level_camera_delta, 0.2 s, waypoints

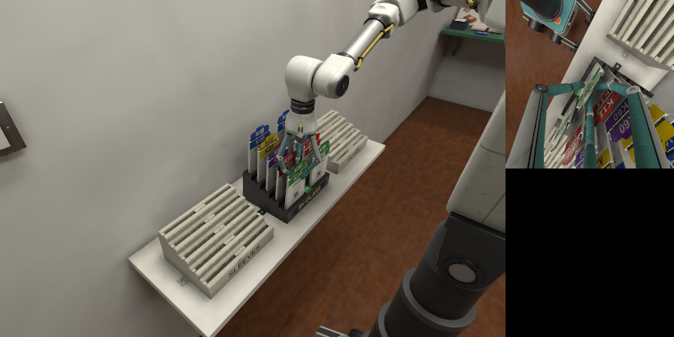R 129 546 696, 2 100 -1, -77 2 64, 19, tips 0 -18 199, 13 9 199, -12 8 198. Base. Camera 698, 0 60 80, 100 0 0

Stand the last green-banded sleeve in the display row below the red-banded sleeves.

R500495500500500500502t500501500i502501500m498501501 B500500500
